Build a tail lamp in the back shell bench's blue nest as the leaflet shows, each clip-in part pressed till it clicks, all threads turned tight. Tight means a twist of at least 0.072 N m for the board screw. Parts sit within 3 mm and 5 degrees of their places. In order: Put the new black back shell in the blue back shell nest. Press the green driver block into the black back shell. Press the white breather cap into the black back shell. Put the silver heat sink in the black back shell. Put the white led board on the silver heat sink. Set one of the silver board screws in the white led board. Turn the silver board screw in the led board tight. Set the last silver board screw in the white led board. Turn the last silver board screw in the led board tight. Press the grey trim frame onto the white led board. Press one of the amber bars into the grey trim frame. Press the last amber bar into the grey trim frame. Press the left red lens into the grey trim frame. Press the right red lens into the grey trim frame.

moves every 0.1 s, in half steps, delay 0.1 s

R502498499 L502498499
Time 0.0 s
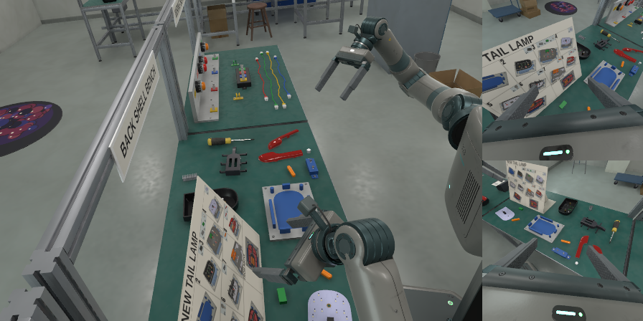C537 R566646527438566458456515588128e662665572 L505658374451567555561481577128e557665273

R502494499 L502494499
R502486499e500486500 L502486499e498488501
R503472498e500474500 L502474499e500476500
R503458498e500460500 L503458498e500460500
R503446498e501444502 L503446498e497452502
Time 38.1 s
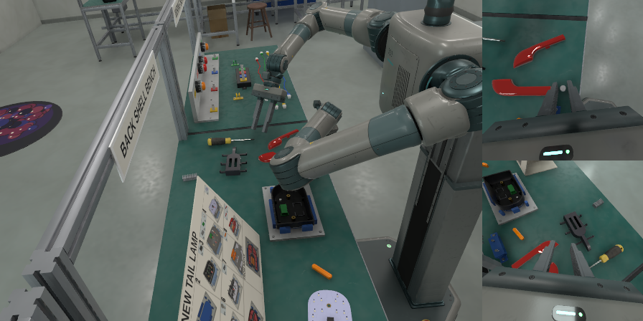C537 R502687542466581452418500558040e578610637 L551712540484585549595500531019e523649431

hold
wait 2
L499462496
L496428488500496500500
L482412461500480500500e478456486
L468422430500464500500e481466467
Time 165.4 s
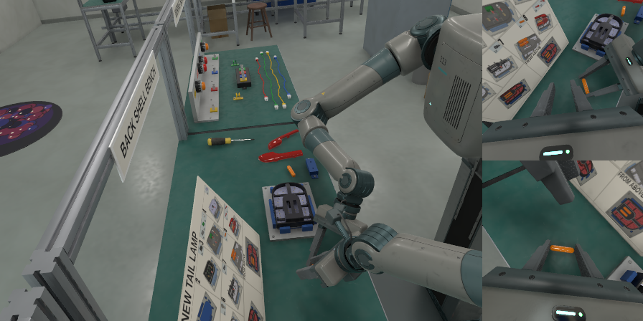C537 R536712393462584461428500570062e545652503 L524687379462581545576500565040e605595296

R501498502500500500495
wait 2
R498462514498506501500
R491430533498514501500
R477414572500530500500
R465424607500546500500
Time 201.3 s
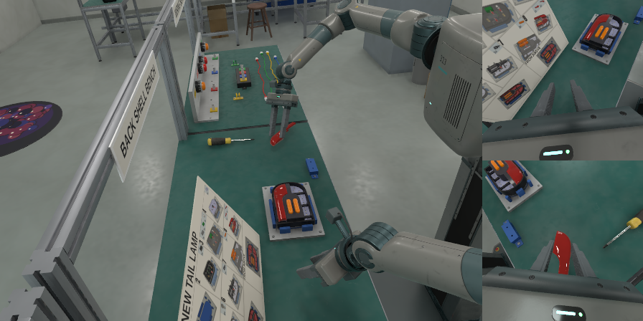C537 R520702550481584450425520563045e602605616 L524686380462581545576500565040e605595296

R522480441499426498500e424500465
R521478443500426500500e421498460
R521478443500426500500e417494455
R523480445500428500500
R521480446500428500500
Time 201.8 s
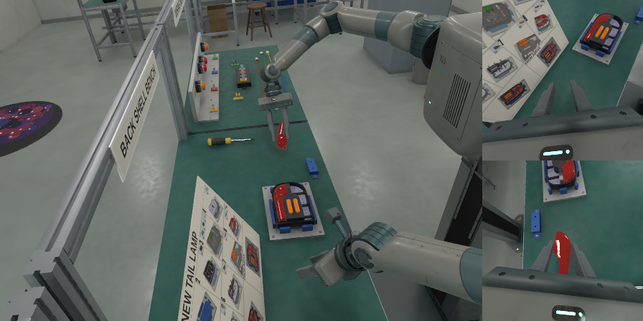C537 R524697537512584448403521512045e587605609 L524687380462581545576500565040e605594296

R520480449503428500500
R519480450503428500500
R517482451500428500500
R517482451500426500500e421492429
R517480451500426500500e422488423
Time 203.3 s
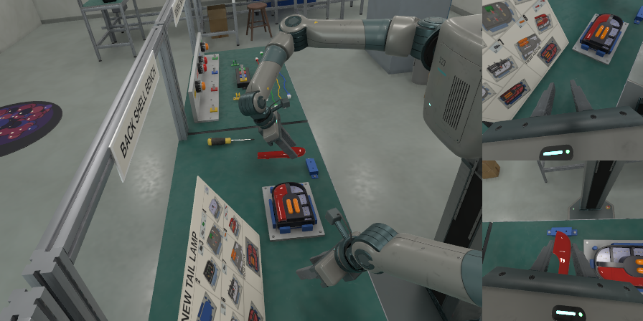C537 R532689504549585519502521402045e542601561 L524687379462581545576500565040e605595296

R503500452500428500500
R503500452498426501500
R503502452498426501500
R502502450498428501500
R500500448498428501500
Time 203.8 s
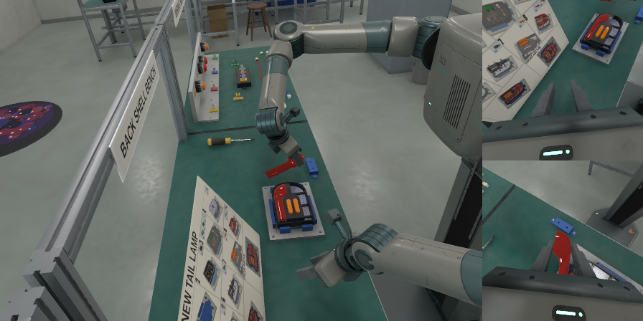C537 R532689493531585542555521419045e535600542 L524687379462581545576500565040e605595296

R499500447500428500500e487488416
R498500445500428500500
R498500445498428501500
R498500445498428501500
R500502444498428501500
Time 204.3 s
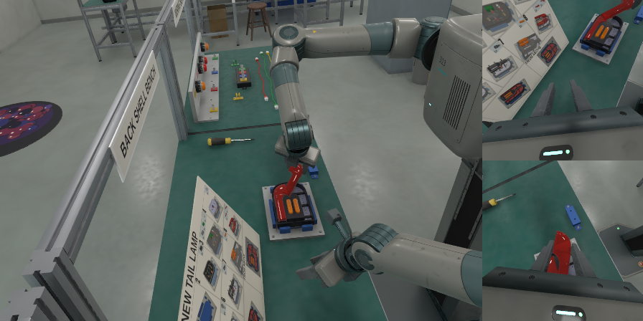C537 R531690480503585552590521461045e532597524 L524687379462581545576500565040e605595296

R500512444500432500500
R499524450498438501500
R500532466498458501500
R501534484
R500524497
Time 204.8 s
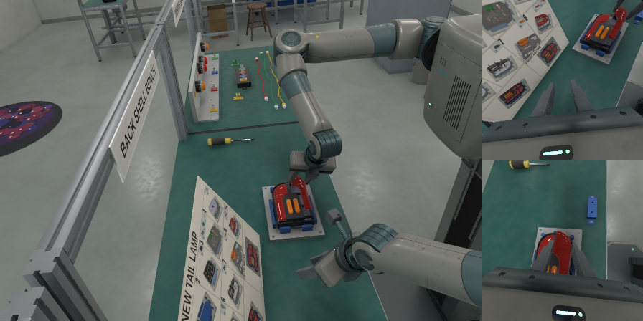C537 R531694469479585548598521504045e532598512 L524687379462581545576500565040e605595296

L502498503
hold
R504498502
hold
hold
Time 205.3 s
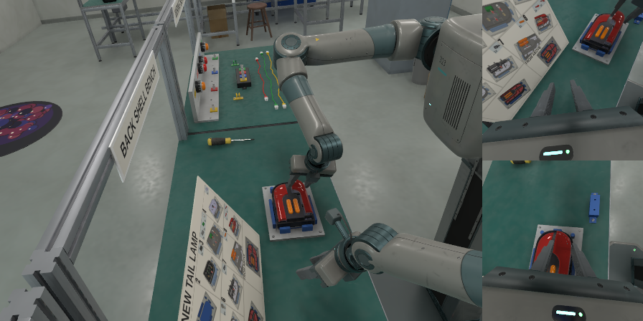C537 R531697469479586547598521505045e531600511 L524687379462581545576500565040e605595296

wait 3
R501498504
hold
hold
R502500503
hold
hold
R502500503502500499500
hold
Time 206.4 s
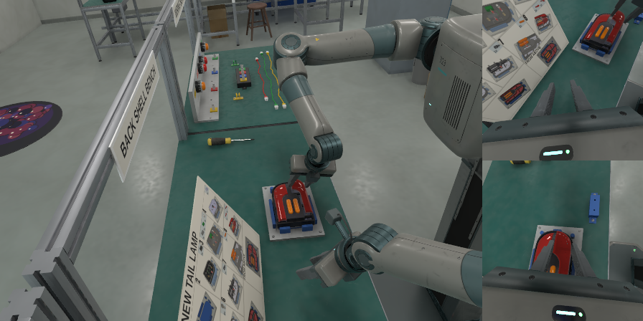C537 R531697469479586547598521505045e531600512 L524687379462581545576500565040e605595296

hold
R501502502
R503510500
R503518500
R501520502
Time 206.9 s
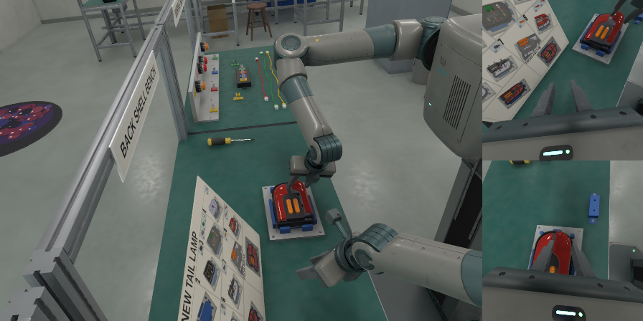C537 R531698469480585548598521505045e531601511 L524687379462581545576500565040e605595296

R500516503
hold
R501502502
hold
hold
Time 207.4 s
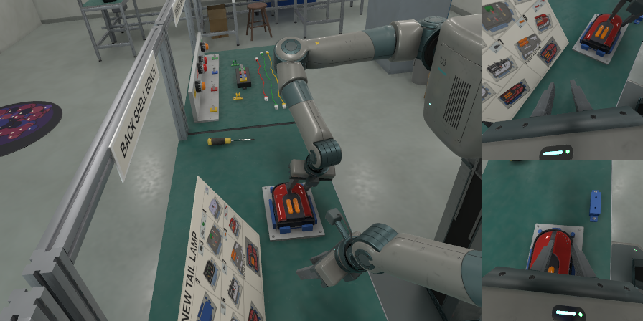C537 R531701469479585548598521505045e532603511 L524687379462581545576500565040e605595296

R501500502500500500510
R501500502500500500506
hold
hold
R504488502
R504470502
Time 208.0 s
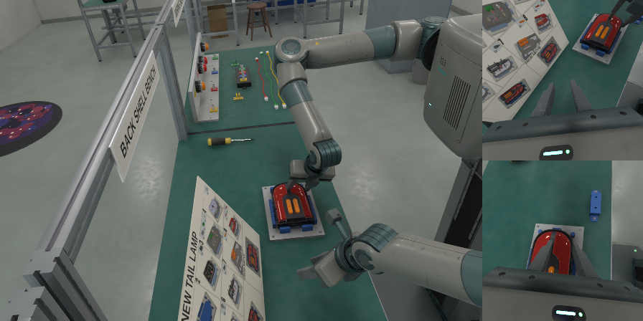C537 R530701469479585548598521505051e532603511 L524687379462581545576500565040e605595296

R501464502
R501474502
R503490498499508496460
R506498491499520488460
R509500484497532482460
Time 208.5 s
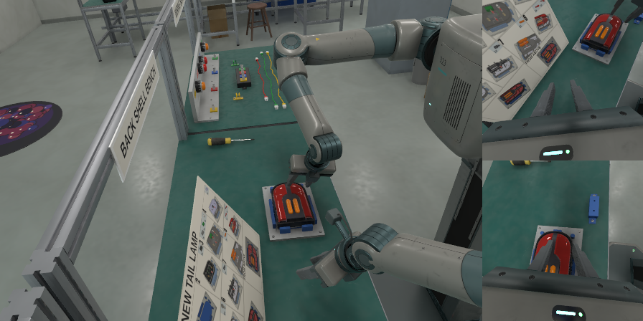C537 R531696469480585548598520504046e531600511 L524687379462581545576500565040e605595296

R511500480497538478485
R512500479497540478500
R514498478497540478500
R512502482497532482500
R508506490
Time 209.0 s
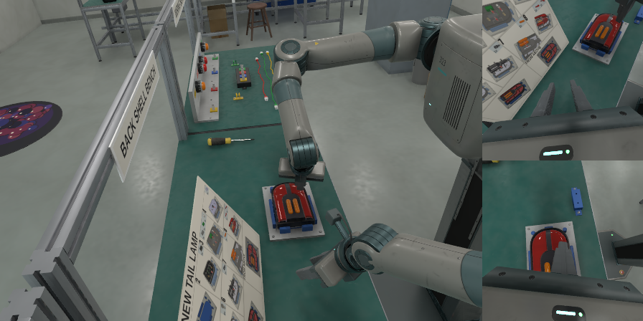C537 R532696465508587548597504476000e532605511 L524687379462581545576500565040e605595296

R503512498
R503518500500502500500
R501518502
R501512502
hold
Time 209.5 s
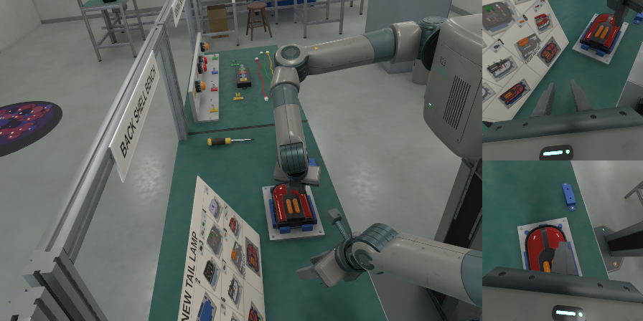C537 R533699463516587547595500468000e532608510 L524687379462581545576500565040e605595296

hold
hold
R502512503
R502518503
R502524503
R502530503
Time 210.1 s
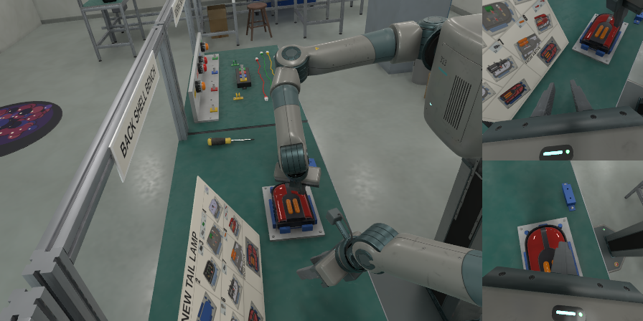C537 R533699463516587547595500468000e532609510 L524686379462581545576500565040e605595296

hold
hold
hold
R502482503
R505438507494500499510
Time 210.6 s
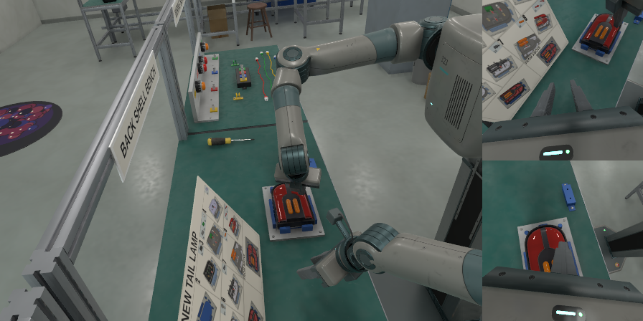C537 R533699463515586548595501468000e532609509 L524687379462581545576500565040e604595296

R516408526e494434541
R534400545497500500527
R554418570
R561432584500500500517
R565442593
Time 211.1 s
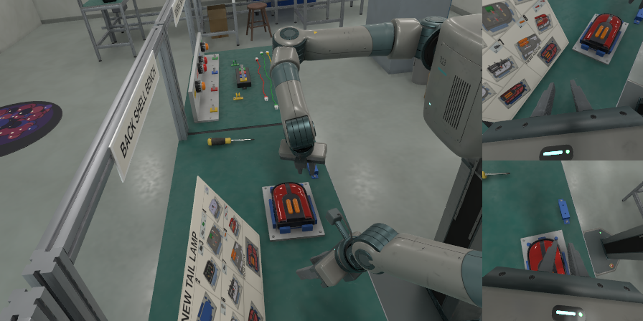C537 R539682471515587546595500468041e531597519 L524686379462581545576500565040e605595296

R567446595502500499516
R567446595e516458586
R563448590e520460584
R546462563e515472556
R526482533
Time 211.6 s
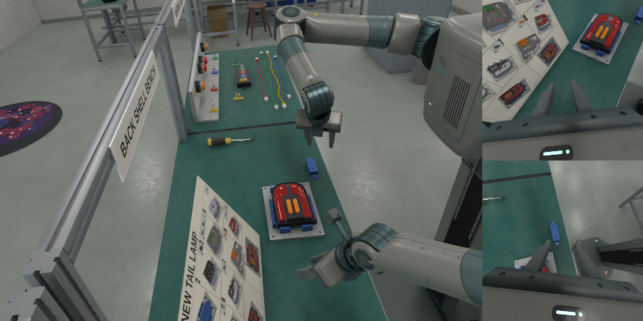C537 R553671491515588546595501468060e535587539 L524687379462581545576500565040e605595296

hold
hold
hold
hold
hold
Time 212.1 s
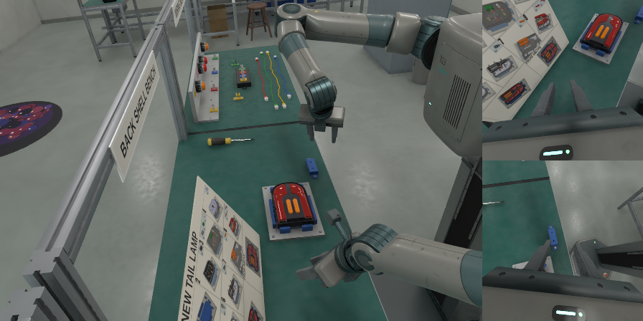C537 R555669493516587547595500468060e536586543 L524687379462581545576500565040e605595296

hold
hold
hold
hold
hold
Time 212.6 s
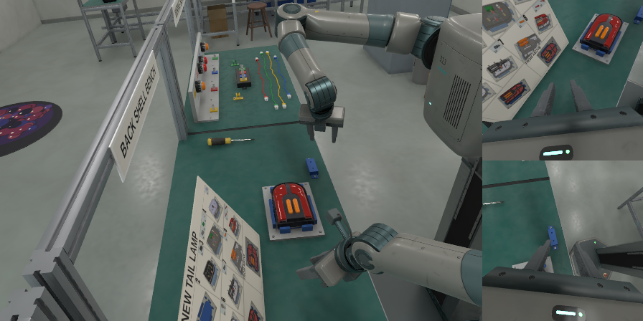C537 R555669493516587547595500468060e536586543 L524687379462581545576500565040e605595296

hold
hold
hold
hold
hold
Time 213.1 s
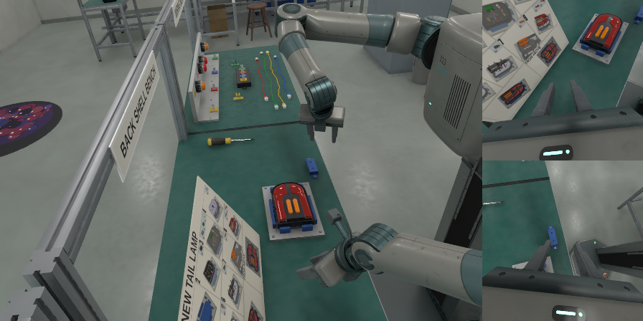C537 R555669493516587547595500468060e536586543 L524687379462581545576500565040e605595296

done
